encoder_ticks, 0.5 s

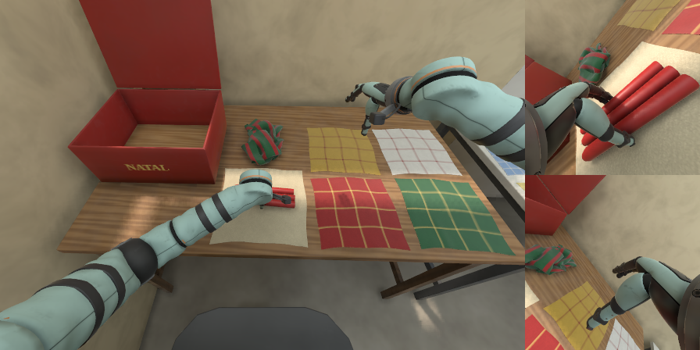R joints 56 69 -37 115 71 -76 68, 560 -232 1084, 29 6 -96, 94 19 29, 81, tips 13 -10 103, 18 89 104, 3 90 105. L joints 43 12 -48 88 34 -98 89, 504 1 817, 0 0 -100, -100 1 0, 69, tips 13 1 105, 18 -80 106, 4 -81 105. Torso joints 273. Base. Head 0 46. Camera 122 -1 1395, 63 0 -78, 0 -100 0
2690,2831,1628,3353,2851,1186,2824,81,13,-10,103,18,89,104,3,90,105,2533,2185,1502,3050,2438,935,3058,69,13,1,105,18,-80,106,4,-81,105,273,0,0,2048,2047,2568

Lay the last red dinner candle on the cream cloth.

2690,2831,1628,3353,2851,1186,2825,81,13,-10,103,18,89,104,3,90,105,2530,2177,1508,3045,2433,920,3074,54,13,-4,105,18,-76,106,4,-79,105,273,0,0,2048,2048,2568
